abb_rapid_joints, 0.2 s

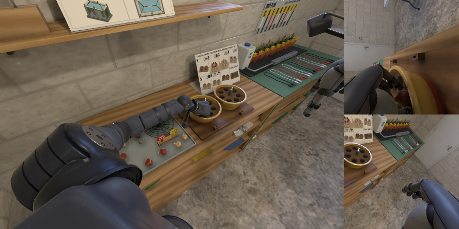R joints 98 20 -70 97 -116 102 -111, 553 -27 462, 0 0 -100, 100 0 0, 96, tips 15 -12 123, 21 106 124, 4 106 125, -13 107 122, -28 104 102. L joints 23 38 -25 88 43 -44 -53, 638 309 102, 52 34 -78, -54 84 0, 18, tips 15 -24 124, 15 -69 126, 6 -45 62, -11 -42 56, -22 -42 51. Torso joints 847. Base. Head 43 47. Camera 108 54 698, 49 46 -73, 68 -73 0
T_ROB_R: MoveAbsJ [98.0,20.2,-69.5,97.2,-116.2,101.9,-110.6], vmax, fine, tool0;
T_ROB_R: g_MoveTo 96.0;
T_ROB_R: Set_thumb [14.9,-11.9,123.1];
T_ROB_R: Set_index [21.1,105.6,124.2];
T_ROB_R: Set_middle [3.9,106.2,125.3];
T_ROB_R: Set_ring [-12.5,106.7,121.6];
T_ROB_R: Set_little [-28.2,104.3,102.2];
T_ROB_L: MoveAbsJ [23.2,37.9,-24.9,87.9,42.7,-44.3,-52.6], vmax, fine, tool0;
T_ROB_L: g_MoveTo 18.2;
T_ROB_L: Set_thumb [15.0,-23.8,124.2];
T_ROB_L: Set_index [15.3,-69.3,125.5];
T_ROB_L: Set_middle [6.4,-44.7,62.3];
T_ROB_L: Set_ring [-10.5,-42.4,55.9];
T_ROB_L: Set_little [-21.8,-41.5,50.7];
Set_torso [846.9];
Set_base [0.0,0.0,0.0];
Set_head [43.1,47.3];

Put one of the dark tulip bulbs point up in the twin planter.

T_ROB_R: MoveAbsJ [98.0,20.1,-69.6,97.1,-116.2,101.8,-110.7], vmax, fine, tool0;
T_ROB_L: MoveAbsJ [23.2,37.9,-24.9,87.8,42.8,-44.2,-52.7], vmax, fine, tool0;
T_ROB_L: g_MoveTo 19.5;
T_ROB_L: Set_thumb [15.0,-21.8,124.2];
T_ROB_L: Set_index [15.3,-70.3,125.5];
T_ROB_L: Set_middle [6.5,-44.7,62.2];
T_ROB_L: Set_ring [-10.8,-42.6,55.6];
T_ROB_L: Set_little [-21.4,-41.5,50.6];
